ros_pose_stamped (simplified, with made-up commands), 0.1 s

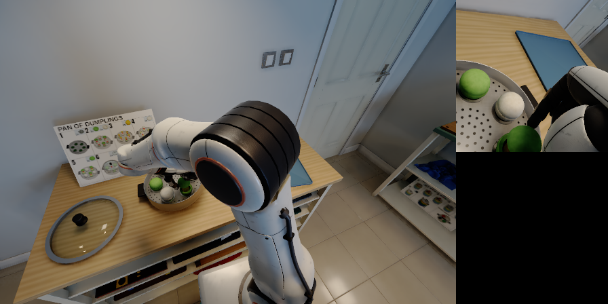R 526 182 121, 1 -1 -100, 56 -83 1, 28, tips 21 31 176, 22 99 178, 9 62 96, -14 59 86, -30 57 78. Base. Camera 20 134 748, 69 -21 -70, -29 -96 0
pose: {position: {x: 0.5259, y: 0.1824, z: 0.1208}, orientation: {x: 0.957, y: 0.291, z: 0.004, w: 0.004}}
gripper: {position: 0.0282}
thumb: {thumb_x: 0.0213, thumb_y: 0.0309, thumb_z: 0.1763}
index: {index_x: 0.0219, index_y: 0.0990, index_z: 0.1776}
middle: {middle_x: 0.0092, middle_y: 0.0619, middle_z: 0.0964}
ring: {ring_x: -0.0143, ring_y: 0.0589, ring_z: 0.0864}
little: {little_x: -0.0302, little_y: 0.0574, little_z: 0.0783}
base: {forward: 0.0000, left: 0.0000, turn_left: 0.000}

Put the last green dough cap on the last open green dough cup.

pose: {position: {x: 0.5261, y: 0.1825, z: 0.1199}, orientation: {x: 0.957, y: 0.292, z: 0.003, w: 0.002}}
gripper: {position: 0.0132}
thumb: {thumb_x: 0.0216, thumb_y: 0.0344, thumb_z: 0.1757}
index: {index_x: 0.0223, index_y: 0.0952, index_z: 0.1769}
middle: {middle_x: 0.0091, middle_y: 0.0619, middle_z: 0.0964}
ring: {ring_x: -0.0146, ring_y: 0.0588, ring_z: 0.0865}
little: {little_x: -0.0296, little_y: 0.0574, little_z: 0.0782}
base: {forward: 0.0002, left: -0.0002, turn_left: 0.000}
